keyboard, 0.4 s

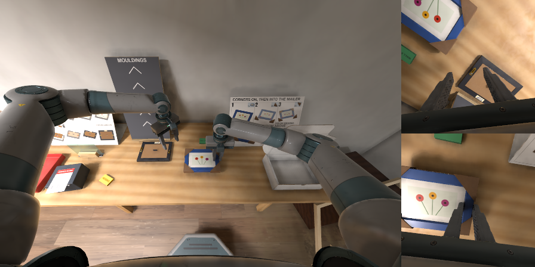R 90 657 405, 1 100 0, 100 -1 1, 21. L -162 600 466, 0 100 0, -70 0 -71, 70. Base. Head 0 48. Camera 712, 0 75 67, 100 0 0

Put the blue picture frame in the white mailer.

R> d3 r28 s2 x12
